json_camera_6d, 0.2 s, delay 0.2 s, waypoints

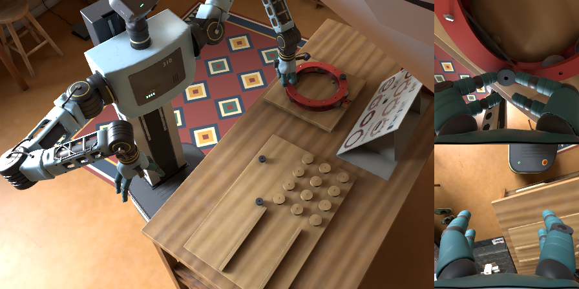R -229 110 1217, 7 58 81, 78 -54 32, 112, tips 19 -66 131, 19 66 131, -19 66 131, -19 -66 131. L 269 -250 1629, 7 58 81, 18 80 -58, 21, tips 19 18 109, 19 -19 109, -19 -16 107, -19 16 107. Base. Camera 1248, -7 -58 -81
{"right": {"position": [-0.229, 0.110, 1.217], "rotation": [-0.619, -0.612, 0.492, 0.782, -0.537, 0.316], "gripper": 0.112, "thumb": [0.019, -0.066, 0.131], "index": [0.019, 0.066, 0.131], "middle": [-0.019, 0.066, 0.131], "ring": [-0.019, -0.066, 0.131]}, "left": {"position": [0.269, -0.250, 1.629], "rotation": [0.980, -0.193, 0.048, 0.184, 0.795, -0.578], "gripper": 0.021, "thumb": [0.019, 0.018, 0.109], "index": [0.019, -0.019, 0.109], "middle": [-0.019, -0.016, 0.107], "ring": [-0.019, 0.016, 0.107]}, "base": [0.000, 0.000, 0.000]}

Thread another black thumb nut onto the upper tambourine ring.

{"right": {"position": [-0.228, 0.110, 1.217], "rotation": [-0.620, -0.611, 0.493, 0.782, -0.539, 0.315], "gripper": 0.112, "thumb": [0.019, -0.066, 0.131], "index": [0.019, 0.066, 0.131], "middle": [-0.019, 0.066, 0.131], "ring": [-0.019, -0.066, 0.131]}, "left": {"position": [0.275, -0.264, 1.638], "rotation": [0.646, 0.591, -0.483, -0.759, 0.562, -0.328], "gripper": 0.019, "thumb": [0.019, 0.017, 0.109], "index": [0.019, -0.018, 0.109], "middle": [-0.019, -0.016, 0.107], "ring": [-0.019, 0.016, 0.107]}, "base": [0.000, 0.000, 0.000]}
